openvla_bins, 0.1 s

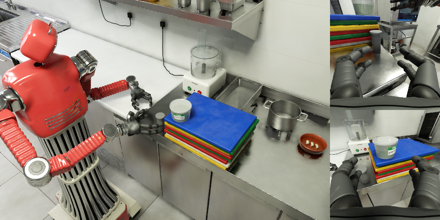R -62 52 1355, 84 -23 49, 54 52 -67, 122, tips 19 -70 146, 18 69 147, -18 69 147, -18 -69 147. L -131 -33 1676, 40 65 -64, -91 28 -29, 64, tips 19 40 146, 18 -40 146, -18 -40 146, -18 40 146. Camera 1117, -4 -77 -64

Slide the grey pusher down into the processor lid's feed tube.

128 128 128 128 128 128 247 128 128 128 128 128 128 128 128 128 128 128 128 136 134 122 128 125 126 122 128 127 128 128 131 128 128 131 128 128 125 128
